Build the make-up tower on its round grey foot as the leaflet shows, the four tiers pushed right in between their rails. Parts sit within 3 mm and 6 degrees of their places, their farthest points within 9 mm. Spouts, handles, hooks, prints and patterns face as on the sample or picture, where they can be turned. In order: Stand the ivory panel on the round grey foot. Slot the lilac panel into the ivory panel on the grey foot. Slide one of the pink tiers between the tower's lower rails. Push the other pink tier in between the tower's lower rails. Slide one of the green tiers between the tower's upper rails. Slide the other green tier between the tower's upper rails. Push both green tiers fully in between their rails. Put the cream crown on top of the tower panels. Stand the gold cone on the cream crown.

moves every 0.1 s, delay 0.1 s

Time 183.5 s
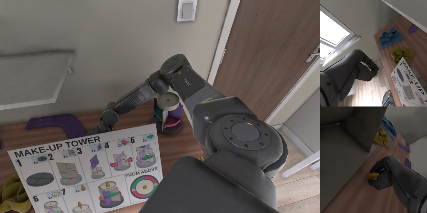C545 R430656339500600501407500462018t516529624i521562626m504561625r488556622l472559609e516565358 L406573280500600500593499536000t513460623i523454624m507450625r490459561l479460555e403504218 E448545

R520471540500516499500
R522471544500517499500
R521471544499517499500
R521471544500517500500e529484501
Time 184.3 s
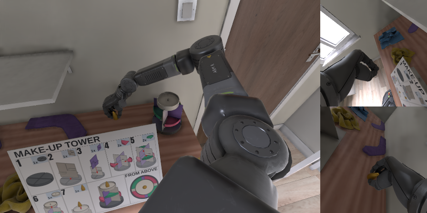C545 R446634373500600499400500508018t515529624i521562626m504561625r488556622l472559609e539552359 L405573280500600500593500536000t513460623i523454624m507450625r490459561l479460555e403504217 E448545

R531474531500517499500
R535476524500517500500
R540477518501518500500
R545479512500518499500
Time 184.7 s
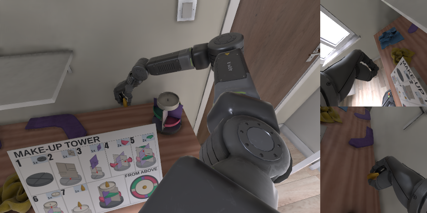C545 R458626383501600499404501528018t515529624i521562626m504561625r488556622l472559609e549550357 L405573280500600500593499536000t513460623i523454624m507450625r490459561l479460555e403504217 E448545

R548480505500517499500t500511497
R551482500500517499500t500513496i499492497m501495498
R554482496500517500500t500514496i499491497
R554483495500517500500t501515496
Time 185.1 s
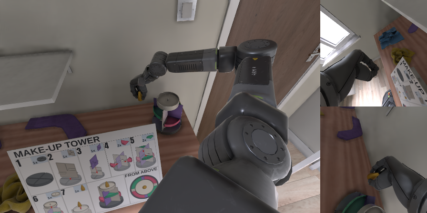C545 R480618386501600499415501553017t515530624i521562625m504561625r488556622l472559609e572553348 L405573280500600500593499536000t513460623i523454624m507450625r490459561l479460555e402504217 E448545

R555483495500517499500e545519465
R555483495499517499500
R550487495499516499500
R542493496500513499500
